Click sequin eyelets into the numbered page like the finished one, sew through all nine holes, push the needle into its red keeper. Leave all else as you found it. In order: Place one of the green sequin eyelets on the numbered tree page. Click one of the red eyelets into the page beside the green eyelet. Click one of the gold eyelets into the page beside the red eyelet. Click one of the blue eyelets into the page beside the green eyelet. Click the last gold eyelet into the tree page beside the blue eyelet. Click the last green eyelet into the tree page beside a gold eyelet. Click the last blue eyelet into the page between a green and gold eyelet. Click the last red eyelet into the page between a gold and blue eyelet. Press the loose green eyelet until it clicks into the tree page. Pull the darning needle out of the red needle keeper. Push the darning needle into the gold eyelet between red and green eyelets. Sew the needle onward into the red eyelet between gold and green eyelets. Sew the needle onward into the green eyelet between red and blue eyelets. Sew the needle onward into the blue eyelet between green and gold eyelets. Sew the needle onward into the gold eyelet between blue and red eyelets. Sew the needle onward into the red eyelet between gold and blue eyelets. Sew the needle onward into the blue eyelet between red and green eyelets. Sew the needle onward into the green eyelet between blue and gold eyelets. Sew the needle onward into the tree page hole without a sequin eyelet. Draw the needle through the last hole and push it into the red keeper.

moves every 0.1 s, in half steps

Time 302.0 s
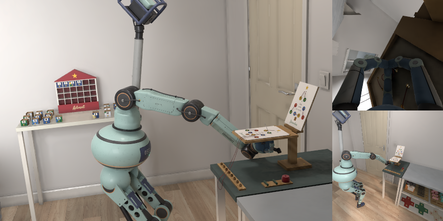C514 R605634658521451415488413547000t500495633i506504633m494504633e525616739

hold
hold
hold
R501500498
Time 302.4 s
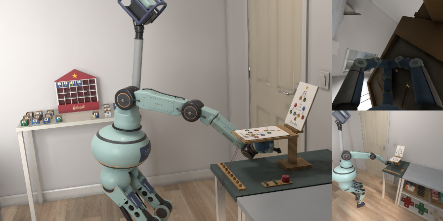C514 R605634658521452415488413547000t500495633i506504633m494504633e525616739

R501500496
R501500496
hold
R501500498
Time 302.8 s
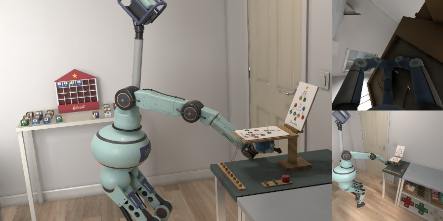C514 R605634657521452415488413547000t500495633i506504633m494504633e524617739

hold
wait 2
R498500499
R500500497
R501500496
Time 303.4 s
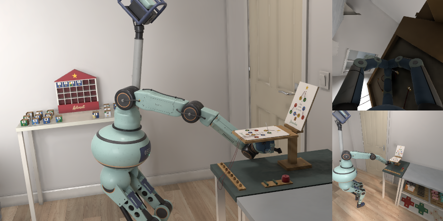C514 R605634657521452415488413547000t500495633i506504633m494504633e524618738

R503502497
hold
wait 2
Rt500509492i487492488m513492488
R499500502t500502496i494496493m505496493
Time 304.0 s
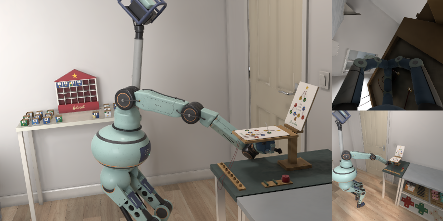C514 R605634656521452415488413547000t500495633i506504633m494504633e524619738

R497502503t500494499i503501498m497501498
R499502504t500491501i506503500m494503500
R498506509
R497510516502500501500t500495501
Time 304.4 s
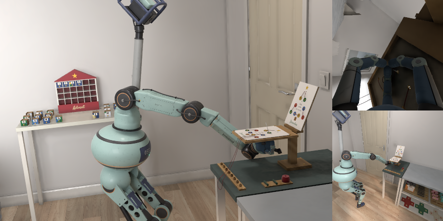C514 R605635658521452415488413547008t500487633i510506632m490506632e524618739

R495518522509500502500
R494524526516502503500
R493526536520502504500
R490526546520502504500
